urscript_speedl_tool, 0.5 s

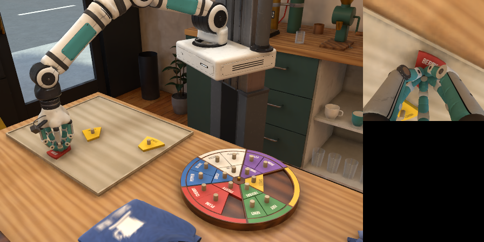R -427 602 967, 0 100 0, -39 0 92, 8, tips 0 -11 147, 12 -4 147, 8 10 147, -7 10 146, -11 -4 147. Base. Camera 637, -1 47 88, 100 3 0

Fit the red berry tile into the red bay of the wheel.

speedl(in_tool([-0.001, -0.002, -0.038, 0.00, 0.00, 0.00]), a=5)
rq_move(255)
set_thumb([0.000, 0.006, -0.003])
set_index([-0.008, 0.003, -0.006])
set_middle([-0.004, -0.006, -0.006])
set_ring([0.005, -0.006, -0.005])
set_little([0.010, 0.003, -0.006])
set_base([0.000, 0.000, 0.000])
